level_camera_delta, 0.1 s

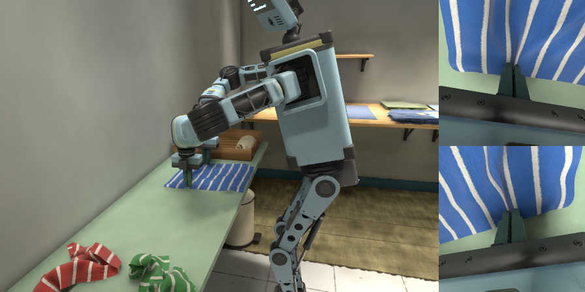R -75 532 1341, 0 100 0, -96 0 29, 2. L -138 533 1116, -1 100 -1, 96 1 -29, 2. Base. Camera 548, -1 32 95, 100 3 0

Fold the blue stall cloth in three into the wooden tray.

R500501500500500500506 L500500500500500500498 B500500500
